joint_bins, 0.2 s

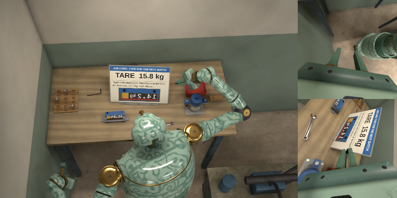R joints 114 99 -68 125 -85 87 -104, 420 -345 235, 49 51 -70, 76 15 64, 8. L joints 119 134 -97 139 -106 100 -74, 258 419 45, 26 -34 -90, -75 -66 3, 41. Torso joints 209. Base. Camera -379 330 1841, 42 -26 -87, -48 -88 2

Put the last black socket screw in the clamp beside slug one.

125 105 132 139 115 120 111 0 128 128 128 128 128 128 128 94 128 128 128 128
